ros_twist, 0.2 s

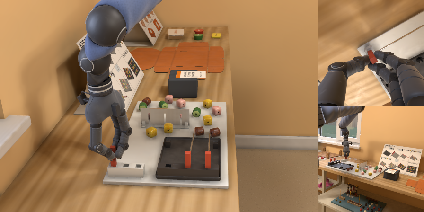R 706 339 86, -3 -11 -99, -24 -96 11, 0, tips 0 -12 175, 15 16 177, -15 3 175. Base. Camera 147 1182 651, 41 -82 -40, -90 -43 -4

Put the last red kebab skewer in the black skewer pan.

twist: {linear: {x: -0.068, y: -0.019, z: 0.124}, angular: {x: 0.00, y: 0.00, z: 0.00}}
gripper: {position: 0.000}
thumb: {thumb_x: 0.000, thumb_y: 0.000, thumb_z: 0.000}
index: {index_x: 0.000, index_y: 0.000, index_z: 0.000}
middle: {middle_x: 0.000, middle_y: -0.005, middle_z: -0.001}
cmd_vel: {linear: {x: 0.000, y: 0.000}, angular: {z: 0.00}}
